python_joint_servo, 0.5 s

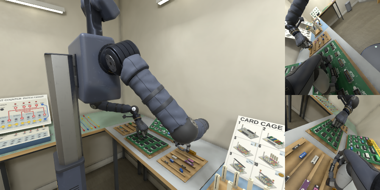R joints 23 36 -38 73 82 -69 -85, 462 -227 27, 0 0 -100, -2 100 0, 15, tips 17 25 107, 17 66 108, 6 45 63, -10 42 56, -22 41 51. L joints 11 26 -46 95 56 -60 -56, 356 51 16, 0 0 -100, -1 100 0, 15, tips 17 -26 107, 17 -67 108, 6 -46 62, -10 -43 56, -22 -42 51. Torso joints 862. Base. Camera -169 -650 506, 60 78 -18, 79 -61 0
right.servo_j([0.406, 0.634, -0.667, 1.273, 1.432, -1.198, -1.483])
right.gripper.move(0.015)
right.move_thumb(0.017, 0.025, 0.107)
right.move_index(0.017, 0.066, 0.108)
right.move_middle(0.006, 0.045, 0.063)
right.move_ring(-0.010, 0.042, 0.056)
right.move_little(-0.022, 0.041, 0.051)
left.servo_j([0.191, 0.461, -0.804, 1.657, 0.982, -1.049, -0.981])
left.gripper.move(0.015)
left.move_thumb(0.017, -0.026, 0.107)
left.move_index(0.017, -0.067, 0.108)
left.move_middle(0.006, -0.046, 0.062)
left.move_ring(-0.010, -0.043, 0.056)
left.move_little(-0.022, -0.042, 0.051)
torso.move(0.862)
base.move(0.000, 0.000, 0.000)

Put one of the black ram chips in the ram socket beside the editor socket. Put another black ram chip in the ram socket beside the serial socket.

right.servo_j([0.406, 0.634, -0.667, 1.274, 1.431, -1.198, -1.482])
right.gripper.move(0.000)
right.move_thumb(0.017, 0.031, 0.105)
right.move_index(0.018, 0.060, 0.105)
right.move_middle(0.006, 0.045, 0.062)
right.move_ring(-0.011, 0.042, 0.056)
left.servo_j([0.192, 0.465, -0.803, 1.670, 0.981, -1.055, -0.971])
left.move_thumb(0.017, -0.028, 0.106)
left.move_index(0.018, -0.066, 0.107)
left.move_middle(0.006, -0.044, 0.074)
left.move_ring(-0.010, -0.040, 0.066)
left.move_little(-0.021, -0.039, 0.060)
